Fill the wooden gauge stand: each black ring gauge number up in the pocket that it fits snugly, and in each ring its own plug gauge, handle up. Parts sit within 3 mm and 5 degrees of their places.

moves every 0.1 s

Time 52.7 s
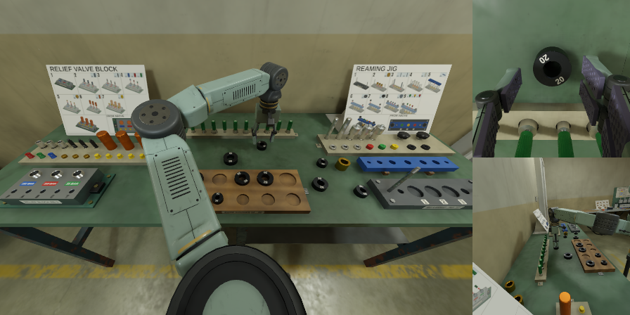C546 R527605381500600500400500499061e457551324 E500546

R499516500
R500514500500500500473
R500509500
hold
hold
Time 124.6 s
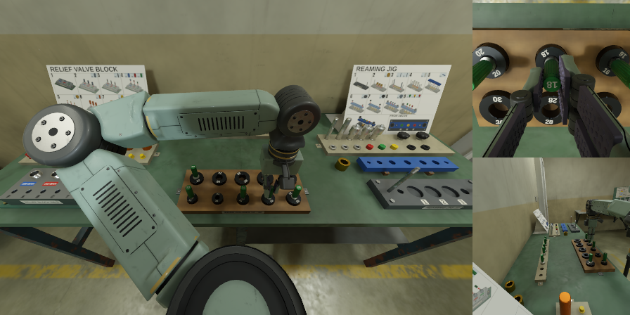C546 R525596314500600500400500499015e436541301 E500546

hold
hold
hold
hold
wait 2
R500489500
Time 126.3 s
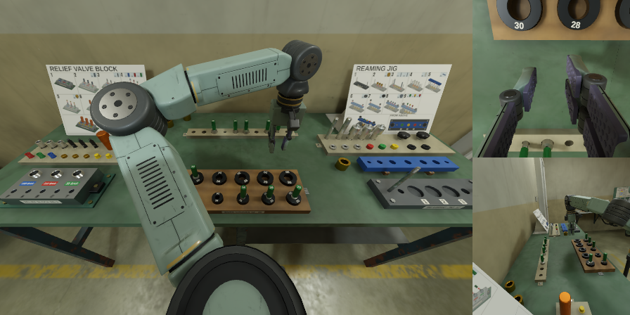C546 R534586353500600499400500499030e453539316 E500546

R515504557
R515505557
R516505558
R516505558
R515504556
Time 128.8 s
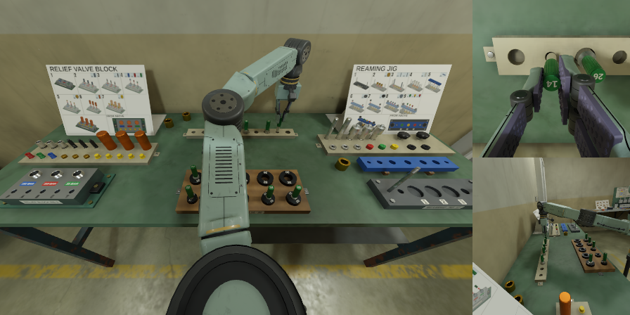C546 R546591402500600500400500499015e490549334 E500546

R474482466
R469490458
R466496454
R467497453
R466497452
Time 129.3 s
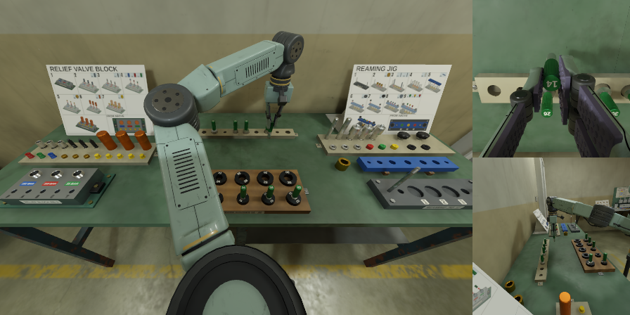C546 R532586382500600502400500499015e464543324 E500546

R466496453e454492470
R466496453
R466497453
R466497453
R466497453
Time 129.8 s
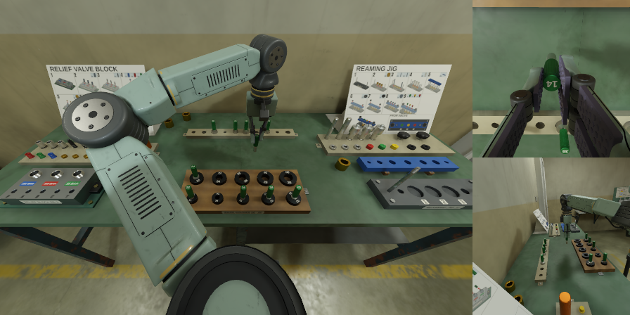C546 R515584358500600502400500499015e442541307 E500546

R466497454
R466497453
R466497453e468505456
R467497454e471506455
R467497454e473510453
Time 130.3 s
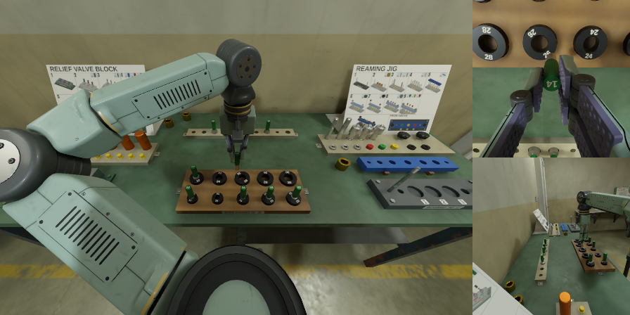C546 R498583334500600501400500499015e425543285 E500546

R468497455e476513454
R470500459e480511452
R475505466e486501451
R484512477e492500463
R492515489e495503481
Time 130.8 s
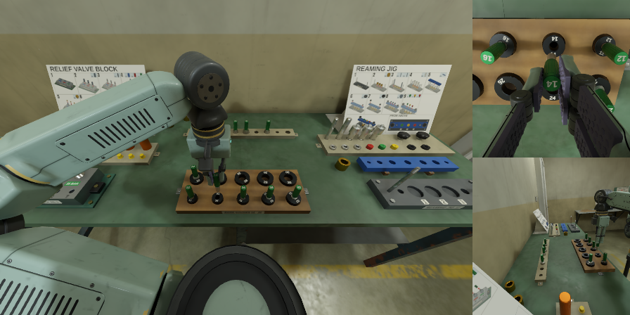C546 R485584315500600501400500499015e416547262 E500546

R498511497
R499504500
hold
hold
R500504500
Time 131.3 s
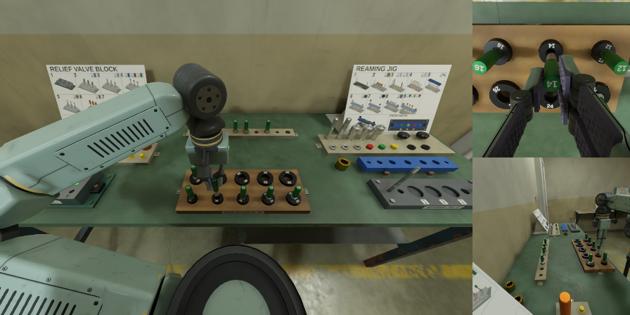C546 R484587314500600500400500499015e415548260 E500546

R501507499
R501509499
R500509500
R500511500
R500512500
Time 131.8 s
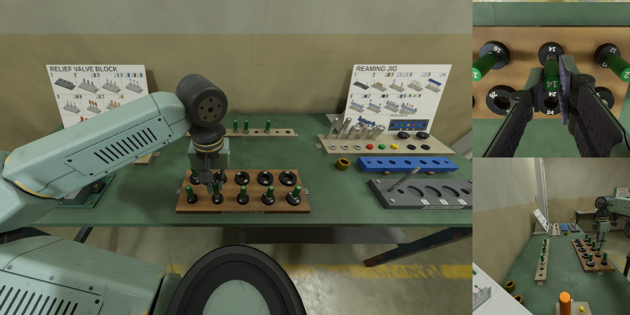C546 R485592314500600500400500499015e415550260 E500546

R500512500
R500510500
R500506500
hold
hold
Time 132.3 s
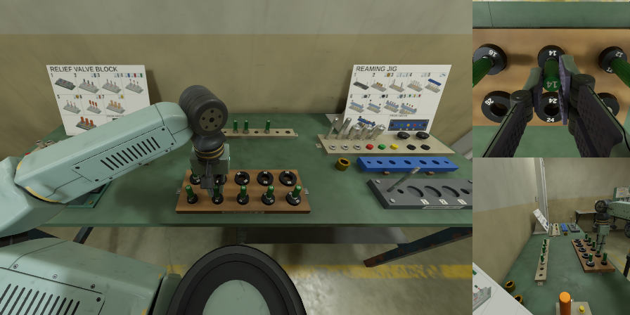C546 R485596314500600500400500499015e414552261 E500546

R500502500500500500515
hold
hold
hold
hold
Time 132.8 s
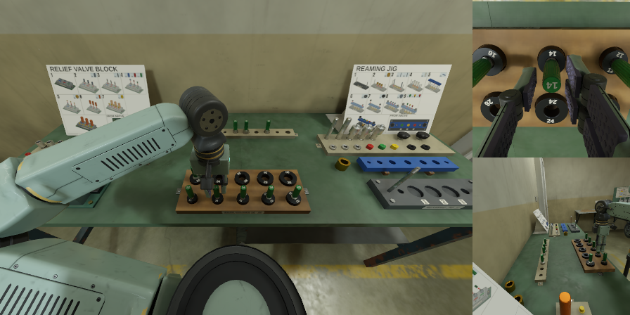C546 R485596314500600500400500499030e414552260 E500546

hold
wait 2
R500489500
R499478502
R498471511e506484506
R497472524e508483514
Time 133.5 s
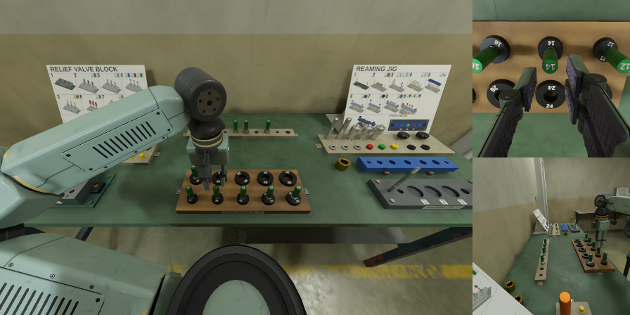C546 R484587317500600501400500499030e415549261 E500546

R495483540e509489525
R494496552e510495533
R493504557500499500500e511498536
R493504557e512499535
R493504558
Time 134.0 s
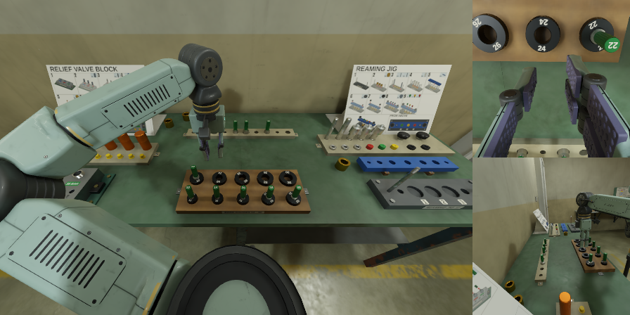C546 R481585343500600499400500498030e420546277 E500546

R493505559
R493505558
R493505558501499501500
R493504558
R493505559502499500500
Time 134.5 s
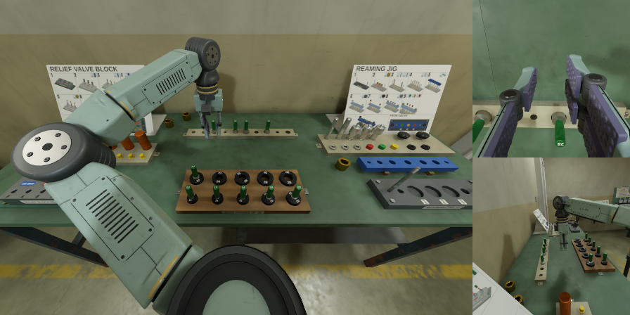C546 R477587373500600499400500497030e430548297 E500546

R493505557502499500500
R492505555
R493504552
R494505546
R496504536501499501500
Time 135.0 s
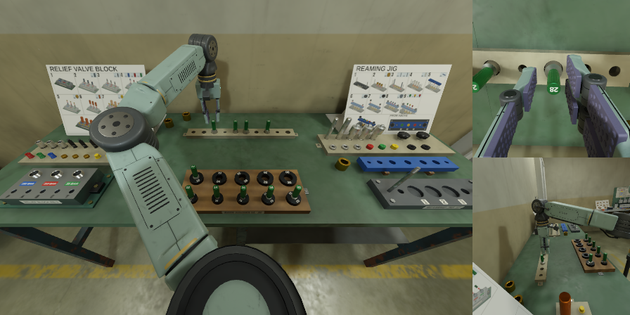C546 R473589398501600499400501496030e444550314 E500546

R497503525
R499502513
R499502505
hold
R500500500501500500500
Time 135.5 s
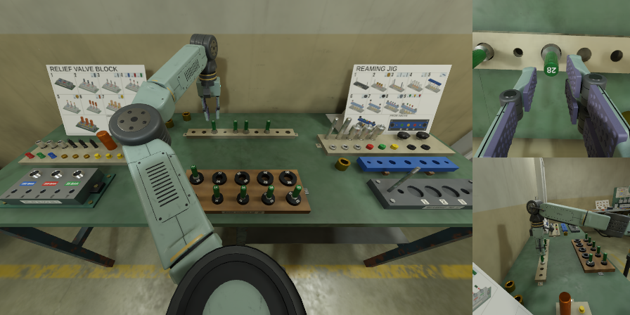C546 R472590403500600500400500496030e450551319 E500546

hold
hold
R500509500
R500518500
R499521500
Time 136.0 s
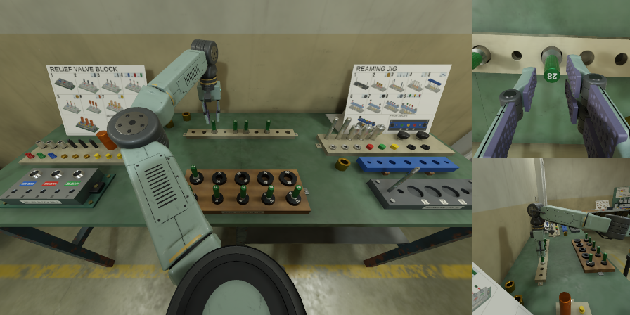C546 R472595403500600500400500496030e448552318 E500546

R500516501500500500478
R500510500
R500505500
hold
R500500500
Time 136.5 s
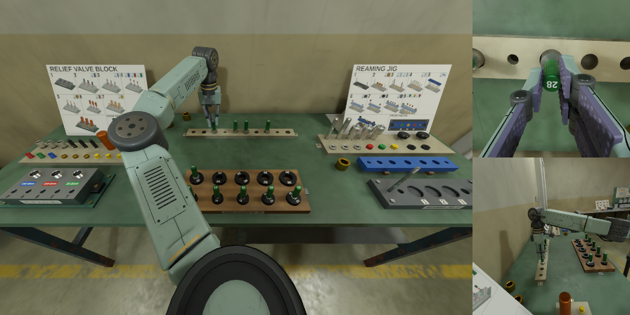C546 R472598403500600500400500496016e447555318 E500546

hold
hold
R500490500
R502479498
R509471489
R517473477
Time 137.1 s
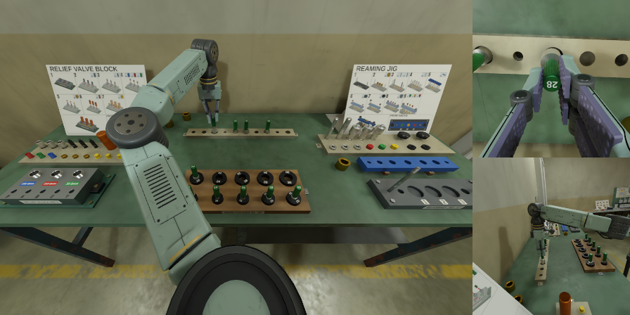C546 R474592402500600500400500496015e448551317 E500546

R525480465
R530489458500501500500
R533495455
R534496453e487491483
R534496454e490491485
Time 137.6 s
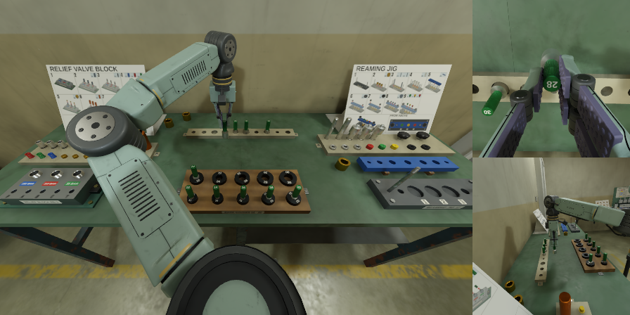C546 R489585381499600502400499496015e440546308 E500546

R534496453498501499500e492491487
R534495454
R534496454499501499500
R535495453
R534495454
